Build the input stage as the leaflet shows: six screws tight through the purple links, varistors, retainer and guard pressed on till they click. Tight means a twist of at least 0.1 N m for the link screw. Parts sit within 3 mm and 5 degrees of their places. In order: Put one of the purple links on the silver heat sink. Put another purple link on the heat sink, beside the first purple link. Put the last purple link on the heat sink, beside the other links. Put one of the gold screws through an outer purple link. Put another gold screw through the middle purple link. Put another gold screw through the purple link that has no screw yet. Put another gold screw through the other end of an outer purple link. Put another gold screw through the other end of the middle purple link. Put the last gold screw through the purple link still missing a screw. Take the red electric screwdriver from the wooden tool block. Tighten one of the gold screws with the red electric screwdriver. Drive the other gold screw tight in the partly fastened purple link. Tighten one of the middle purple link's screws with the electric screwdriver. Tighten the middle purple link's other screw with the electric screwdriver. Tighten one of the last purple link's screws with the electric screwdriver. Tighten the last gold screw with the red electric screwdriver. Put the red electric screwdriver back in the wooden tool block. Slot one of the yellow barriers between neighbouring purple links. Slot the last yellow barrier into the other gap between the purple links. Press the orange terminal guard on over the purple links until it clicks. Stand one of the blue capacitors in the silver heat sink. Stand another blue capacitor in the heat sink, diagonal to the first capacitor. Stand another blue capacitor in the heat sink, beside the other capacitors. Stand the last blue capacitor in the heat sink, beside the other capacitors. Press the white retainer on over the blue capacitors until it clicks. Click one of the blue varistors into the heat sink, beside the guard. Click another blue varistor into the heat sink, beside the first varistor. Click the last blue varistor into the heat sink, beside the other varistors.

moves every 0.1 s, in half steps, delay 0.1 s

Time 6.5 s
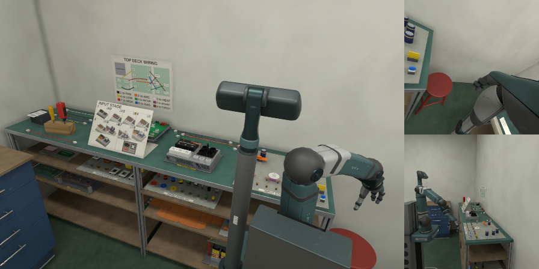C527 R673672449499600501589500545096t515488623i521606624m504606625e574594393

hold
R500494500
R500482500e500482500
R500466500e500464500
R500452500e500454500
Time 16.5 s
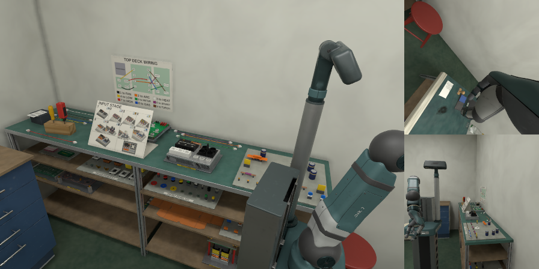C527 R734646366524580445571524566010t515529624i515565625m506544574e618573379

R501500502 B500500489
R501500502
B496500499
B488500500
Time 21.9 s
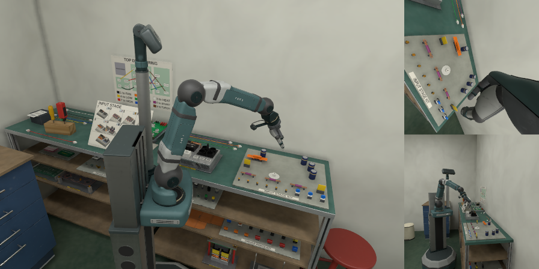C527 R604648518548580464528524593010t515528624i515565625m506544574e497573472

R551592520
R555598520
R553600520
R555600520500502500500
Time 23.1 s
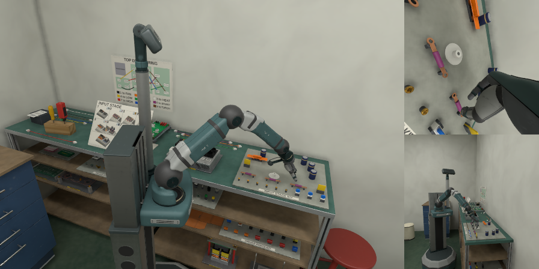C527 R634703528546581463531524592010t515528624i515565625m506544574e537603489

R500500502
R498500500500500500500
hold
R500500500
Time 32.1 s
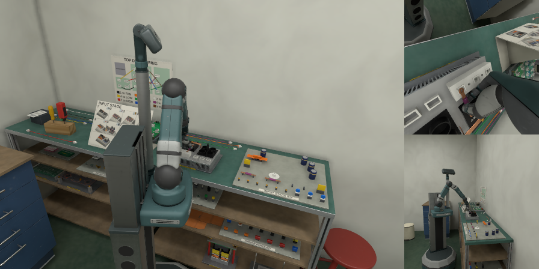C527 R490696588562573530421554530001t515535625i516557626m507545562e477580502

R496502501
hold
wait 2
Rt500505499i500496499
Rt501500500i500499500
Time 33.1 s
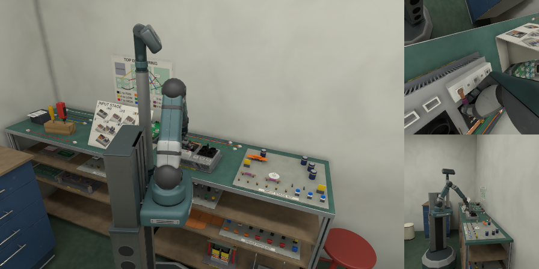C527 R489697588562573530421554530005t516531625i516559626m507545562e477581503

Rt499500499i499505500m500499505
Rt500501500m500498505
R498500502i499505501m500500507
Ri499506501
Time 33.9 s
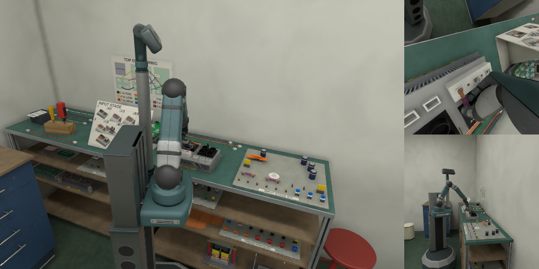C527 R490696588562573530421554530006t515531624i516560625m506543573e477581503

R485474493500496500500i498509502m500500501
R488462488500500500500
R508456481500506502500i500499500
R539464477501518504500i501496499
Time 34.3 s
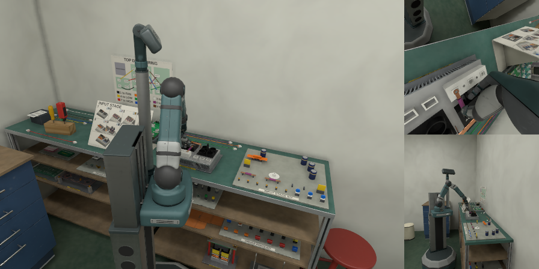C527 R488690585561573530421554530010t515531624i514568627m507543575e477578497

R568472472503528505500i501495499
R591482472503536507500
R598490473503538507500
R602496476503540507500
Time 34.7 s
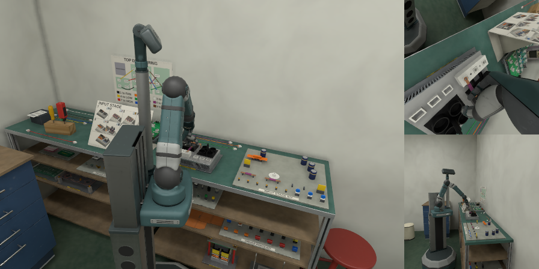C527 R504686580564575517428550548007t515531625i515563626m507543575e481576492

R602498474503540507500
R603498470505538505500
R600500465505538505500
R599500461505538505500
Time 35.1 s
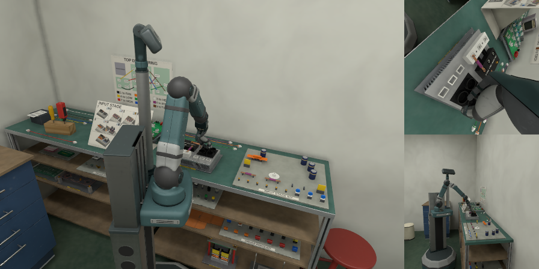C527 R523686573563578502442545568007t515531625i516563626m507543575e486576490

R599500459505538505500
R599498459505538505500
R599498457505538505500
R599500457507538505500
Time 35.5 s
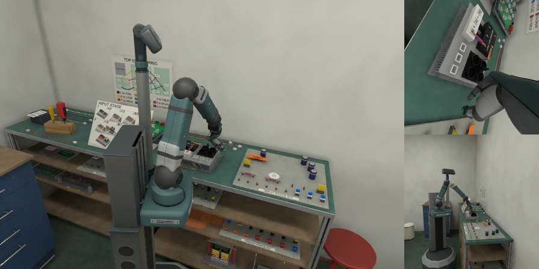C527 R542686565558580488461541583007t515531625i516563626m507543574e491576489

R601500460508538503500
R603500460508538503500
R605504460508538503500
R607514461508538503500
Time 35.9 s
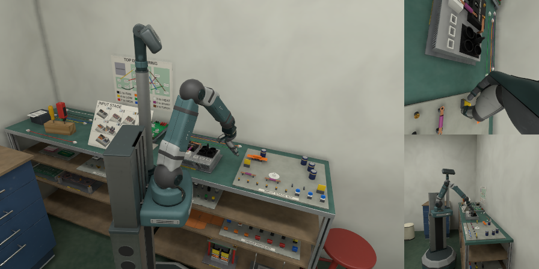C527 R562686557551583478484535592007t515531625i516563626m507543574e498578489

R609524461508538503500
R607534461508536503500
R605540462508536503500
R603544460508534501500
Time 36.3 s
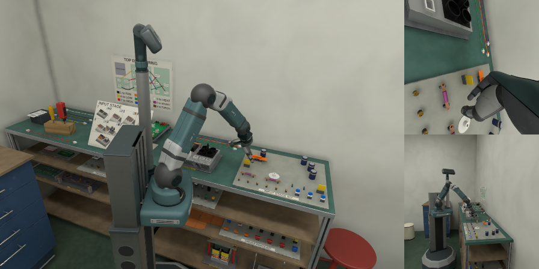C527 R582693550541586470507530595007t515531625i516563626m507543574e510583492

R601546458508534501500
R593542456508530501500
R581536460508526499500
R556526470506518499500
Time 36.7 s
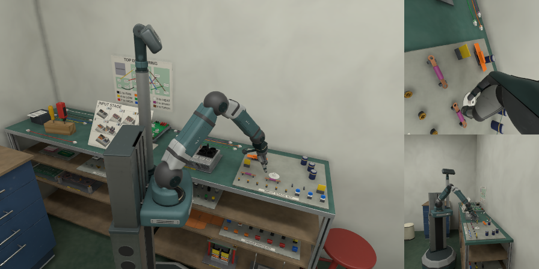C527 R601701541532588466527525593007t515531625i516563626m507543575e522591493

R527512485
R509502496
hold
R500500498500500500500
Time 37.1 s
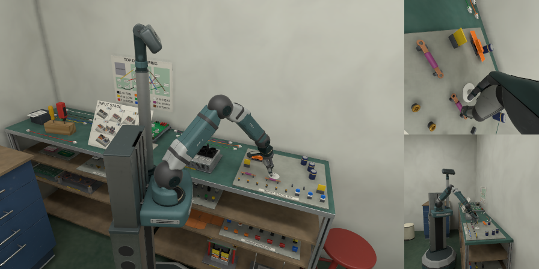C527 R604703540531589466531524592007t515531625i516563626m507543575e524593493

hold
hold
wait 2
R505516495500502500500t500498500i500502500
R510532490500504500500
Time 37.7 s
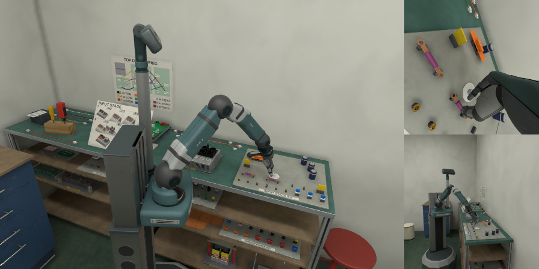C527 R604704539531589466531524592008t515530625i516563626m507543575e525593493

R514538488500504500500
R512530488
R505518493500502500500
hold
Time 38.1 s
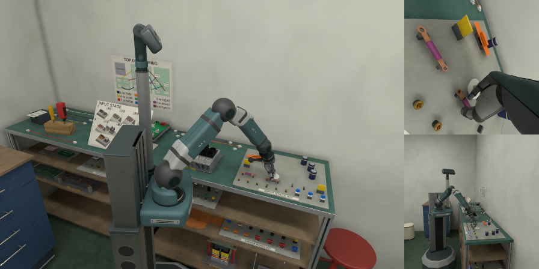C527 R607710537530589465533524591010t515529624i516565626m507543575e528596493

hold
R500500498
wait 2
Rt500506500i500495500
hold
Ri500494500
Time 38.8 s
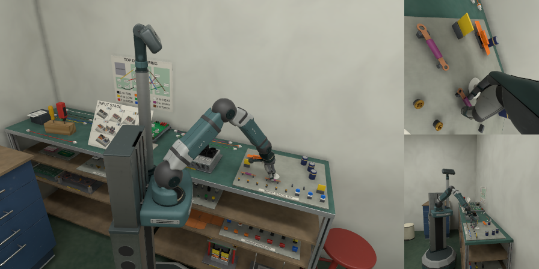C527 R607710537530589465534524591005t515533625i516561626m507543575e528596493

Rt500505500i501494500
Rt500505500i501494500
Rt500502499i500497499
Rt501506497i501494497m500500498
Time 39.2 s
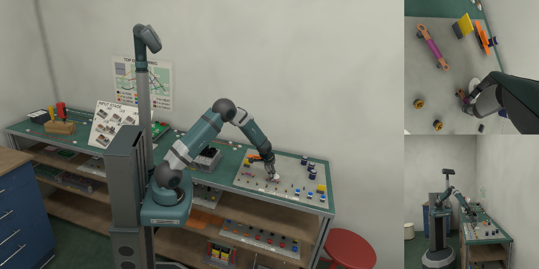C527 R607710537530589465534524591001t515535625i516558626m507543575e528596493

Rt501508497i501492497m500500497
Rm500500497
Rm500500497
Rm500500497
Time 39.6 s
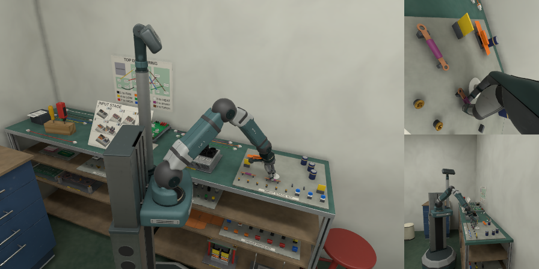C527 R607710537530589465534524591000t515536624i516558626m507544571e528596493

Ri501492497m500500497
Rm500500497
R494488501500498500500
R483468505500496500500t501508498m500500497
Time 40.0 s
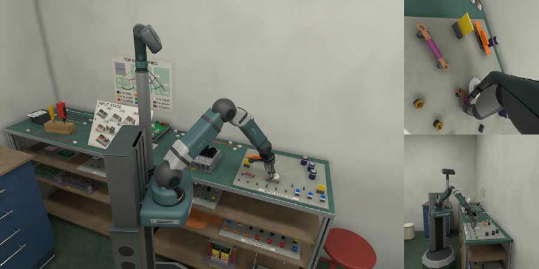C527 R606710537530589465533524591000t515535624i516557625m507544568e528596493

R455452514498490500500
R422452524496482501500m500500497
R399456528494476501500
R390458525492472501500
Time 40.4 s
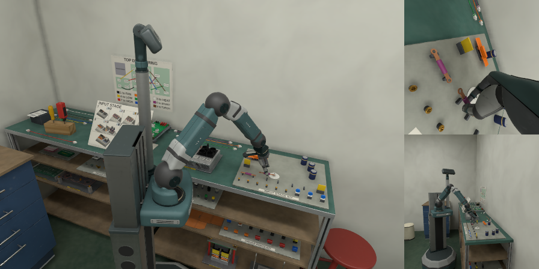C527 R593700541534588467523527594000t515536624i516557625m507544565e518588492

R387458520492472501500m500501498
R385458518491472502500
R385460518492470501500
R384464522492468501500
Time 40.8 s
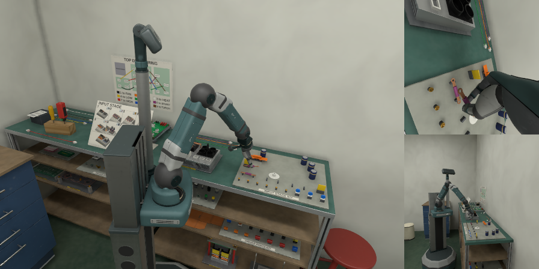C527 R571692544541586470504532595001t515536624i516557625m507545563e503579487

R385472530492466501500
R389482543492462501500
R393492552490460500500
R396498556490460500500
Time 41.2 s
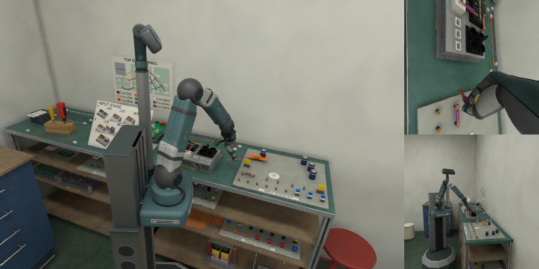C527 R549688552549584477479537591001t515536624i516557625m507545563e493575484

R396500558492460501500
R397502561492460499500
R395502562492458499500
R395502562492458499500
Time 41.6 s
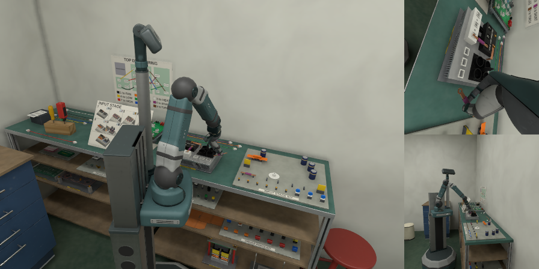C527 R530688563555583486455543579001t515536624i516557625m507545563e488575488

R392500557492460499500
R389500551494460497500
R387500549494458497500
R384502546494458497500
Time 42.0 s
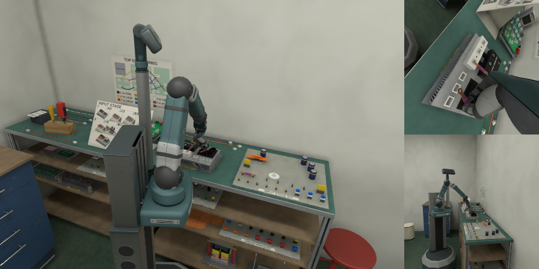C527 R509688574559581499436547561001t515536624i516557625m507545563e483576492

R385506550494460497500
R388510557494462497500
R397516561494466497500
R410522561494470497500
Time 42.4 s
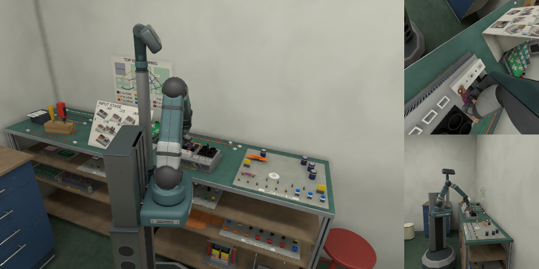C527 R488689585559580511424551540001t515536624i516557625m507545563e477579500

R433528547496478497500
R463534526
R486528508
R496516499
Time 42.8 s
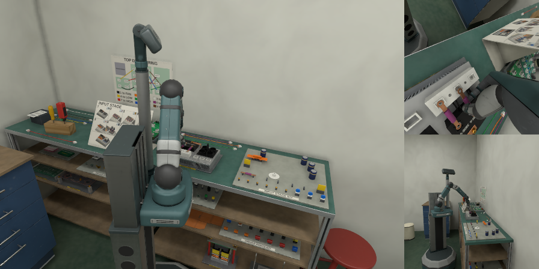C527 R480695592559579515421552531001t515536624i516557625m507545563e474584508

hold
hold
hold
R498498500500498500500
hold
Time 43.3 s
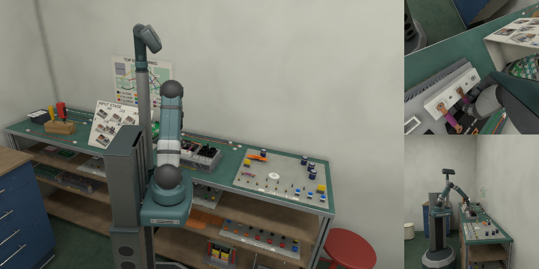C527 R480696592559579516421552532001t515536624i516557625m507545563e474584508

hold
hold
R502502500
R502504500
R500504500
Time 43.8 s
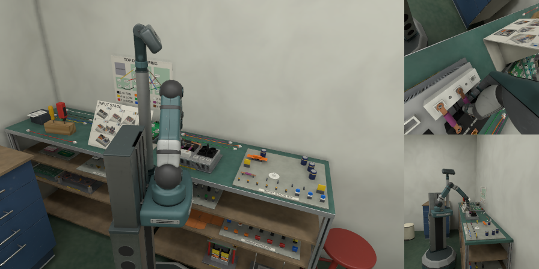C527 R480696592559579516421553531001t515536624i516557625m507545563e474584508

R498504500
R496504501
hold
R498502502
